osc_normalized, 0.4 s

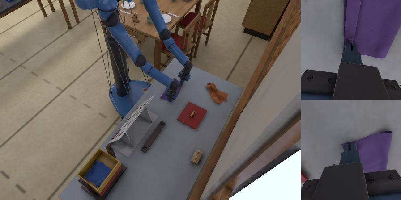R 580 -169 23, -10 7 -99, -100 1 10, 2. L 572 52 23, -10 -6 -99, -99 2 10, 2. Base. Camera 1024 -1156 1531, -32 48 -82, 84 55 0

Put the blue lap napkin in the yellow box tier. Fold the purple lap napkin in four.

[0.007, -0.003, 0.001, -0.068, -0.010, 0.011, 0.64, 0.010, 0.001, -0.001, 0.067, -0.024, 0.000, 0.75, 0.000, 0.000, 0.000]
